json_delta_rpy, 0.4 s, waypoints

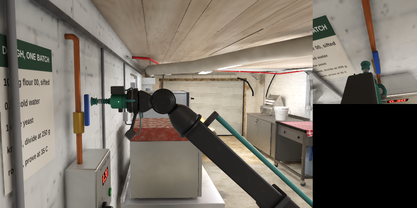R 70 975 1662, 0 100 0, 100 0 0, 40. Camera -608 809 1713, 100 -1 -9, -1 -100 0

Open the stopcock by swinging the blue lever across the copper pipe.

{"arm": {"position": {"x": 20.8, "y": 25.0, "z": 1.9}}}
